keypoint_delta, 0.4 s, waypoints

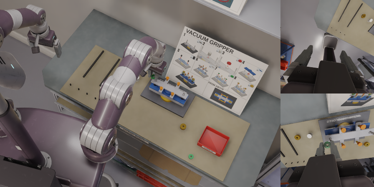R 108 1486 883, 0 100 0, 87 0 -48, 23. L -347 1257 858, 0 100 0, 97 0 -25, 94. Base. Camera 1627, 3 88 47, 100 -3 0

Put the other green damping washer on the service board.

R407499513503500496495500501 L498500500501500501501501501 B500500500
